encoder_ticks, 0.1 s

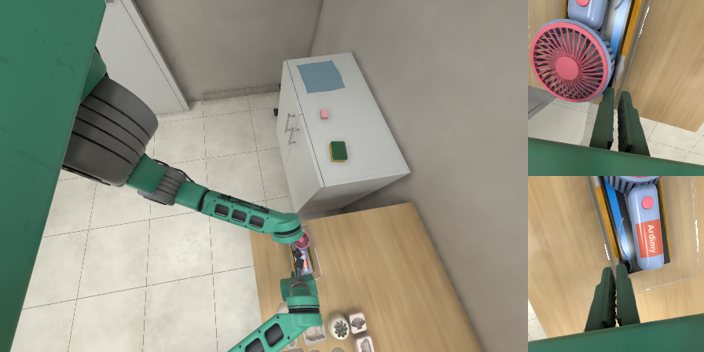R joints -24 -31 25 95 162 94 82, 312 -54 19, 10 23 -97, 99 3 11, 5. L joints -26 -38 38 87 150 96 -92, 309 92 16, 11 -4 -99, -99 -3 -11, 8. Torso joints 369. Base. Camera 208 55 816, 5 36 -93, 99 -14 0
1776,1701,2327,3130,3886,3115,2985,5,1756,1617,2477,3042,3753,3145,1002,8,369,0,0,2048

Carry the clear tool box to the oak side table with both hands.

1777,1700,2327,3130,3889,3113,2985,17,1755,1616,2477,3043,3753,3144,1003,17,369,0,0,2048
